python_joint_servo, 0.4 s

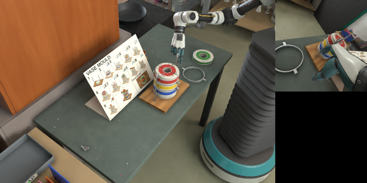R joints 12 37 98 72 -82 -55, 453 -321 134, 7 6 -100, 47 88 9, 88, tips 15 -5 124, 24 98 125, 7 98 125, -10 40 66, -22 39 60. Torso joints 444. Base. Camera 1175 745 1148, -27 -64 -72, -92 39 0
arm.servo_j([0.203, 0.654, 1.704, 1.256, -1.427, -0.952])
arm.gripper.move(0.088)
arm.move_thumb(0.015, -0.005, 0.124)
arm.move_index(0.024, 0.098, 0.125)
arm.move_middle(0.007, 0.098, 0.125)
arm.move_ring(-0.010, 0.040, 0.066)
arm.move_little(-0.022, 0.039, 0.060)
torso.move(0.444)
base.move(0.000, 0.000, 0.000)

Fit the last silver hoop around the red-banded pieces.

arm.servo_j([-0.031, 0.626, 1.930, 1.200, -1.427, -0.970])
arm.gripper.move(0.087)
arm.move_middle(0.006, 0.098, 0.125)
arm.move_little(-0.021, 0.039, 0.059)
